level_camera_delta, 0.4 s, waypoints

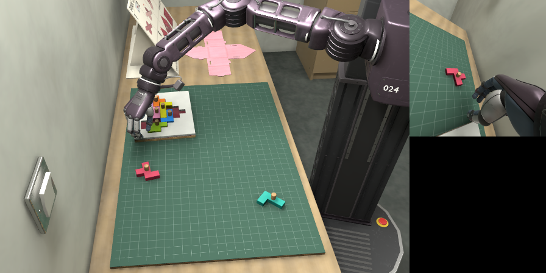R -175 714 818, 1 100 0, -60 0 -80, 22, tips 13 22 104, 20 57 105, 5 57 105, -8 34 55, -18 33 50. Base. Camera 788, 0 67 74, 100 1 0

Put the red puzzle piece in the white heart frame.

R510501432500443501501t500500500i500501500m500501500r500500500l500500500 B500500500
